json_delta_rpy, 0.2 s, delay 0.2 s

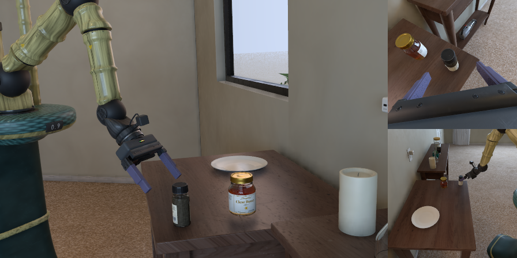R 641 13 109, 69 1 -73, 2 -100 0, 110. Camera 1281 -734 421, -57 80 -19, 82 57 -5

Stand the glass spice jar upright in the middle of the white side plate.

{"arm": {"position": {"x": 1.7, "y": 0.3, "z": -2.5}}}
